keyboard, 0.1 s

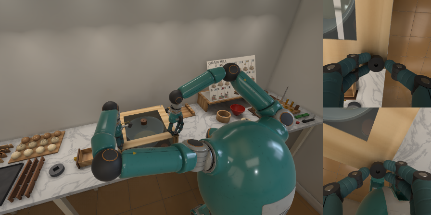R 58 618 661, 0 100 0, 74 0 67, 23, tips 0 -21 146, 12 18 147, -12 19 147. L -247 619 572, 0 100 -1, 28 -1 -96, 22, tips 0 21 145, 12 -18 147, -12 -19 147. Base. Camera 1687, -2 56 83, 100 4 0

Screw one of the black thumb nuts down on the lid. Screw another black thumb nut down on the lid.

R> a1 z7 index 0 2 0 middle 0 1 0 L> z7 index 0 -1 0
